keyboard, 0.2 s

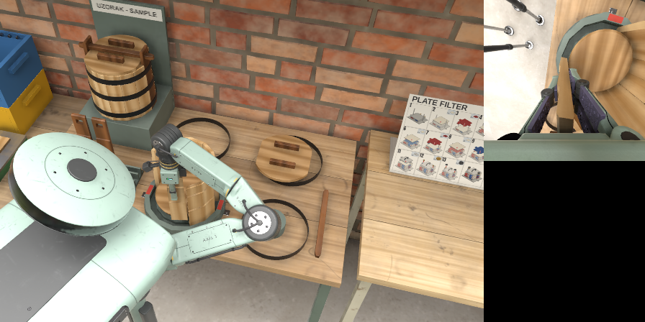R -181 1218 928, 1 100 -1, 2 1 100, 14. Base. Camera 1423, 2 75 66, 100 -3 0

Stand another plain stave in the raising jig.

> d3 f12 w1 x14
